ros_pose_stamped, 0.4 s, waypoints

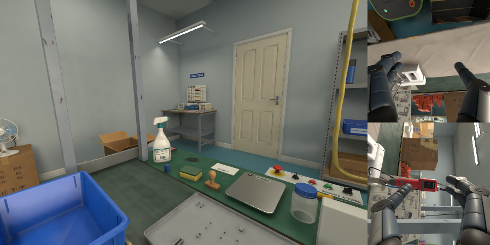R 390 -53 1045, 77 64 3, -11 9 99, 68, tips 0 -43 146, 12 42 147, -12 42 147. L 266 281 924, 25 -7 -97, 28 96 0, 107, tips 0 63 145, 12 -62 147, -12 -61 147. Base. Camera 1039 -882 1139, -71 -69 -18, -69 72 -3
right_pose: {position: {x: 0.3901, y: -0.0530, z: 1.0446}, orientation: {x: 0.249, y: 0.649, z: 0.628, w: 0.349}}
right_gripper: {position: 0.0678}
right_thumb: {thumb_x: 0.0000, thumb_y: -0.0430, thumb_z: 0.1455}
right_index: {index_x: 0.0115, index_y: 0.0419, index_z: 0.1466}
right_middle: {middle_x: -0.0115, middle_y: 0.0419, middle_z: 0.1466}
left_pose: {position: {x: 0.2656, y: 0.2806, z: 0.9236}, orientation: {x: 0.138, y: 0.982, z: -0.018, w: 0.130}}
left_gripper: {position: 0.1068}
left_thumb: {thumb_x: 0.0000, thumb_y: 0.0625, thumb_z: 0.1453}
left_index: {index_x: 0.0115, index_y: -0.0616, index_z: 0.1468}
left_middle: {middle_x: -0.0115, middle_y: -0.0612, middle_z: 0.1468}
base: {forward: 0.0000, left: 0.0000, turn_left: 0.000}

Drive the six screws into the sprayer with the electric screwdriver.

right_pose: {position: {x: 0.4062, y: -0.0435, z: 1.0751}, orientation: {x: 0.402, y: 0.492, z: 0.722, w: 0.275}}
right_gripper: {position: 0.0685}
right_thumb: {thumb_x: 0.0000, thumb_y: -0.0434, thumb_z: 0.1455}
right_index: {index_x: 0.0115, index_y: 0.0422, index_z: 0.1467}
right_middle: {middle_x: -0.0115, middle_y: 0.0422, middle_z: 0.1466}
left_gripper: {position: 0.1069}
left_thumb: {thumb_x: 0.0000, thumb_y: 0.0631, thumb_z: 0.1452}
left_index: {index_x: 0.0115, index_y: -0.0615, index_z: 0.1464}
left_middle: {middle_x: -0.0115, middle_y: -0.0615, middle_z: 0.1466}
base: {forward: 0.0001, left: 0.0000, turn_left: 0.000}
